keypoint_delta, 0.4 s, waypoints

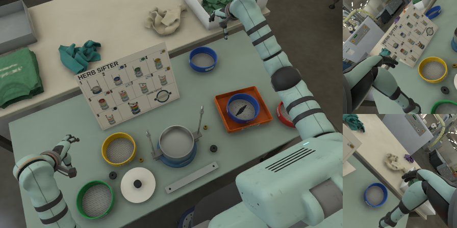R 171 716 769, 0 100 -1, -44 1 90, 81, tips 13 -18 100, 17 96 100, 3 96 102. L -350 772 250, 9 100 0, 10 -1 -99, 81, tips 13 18 99, 18 -96 100, 4 -97 101. Base. Camera 1062, -3 89 46, 100 3 0

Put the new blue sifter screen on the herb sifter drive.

R501493492500502502500500502t500500499m500500500 L501497491500500502500499502t501501500i500500500m500500500 B526484501
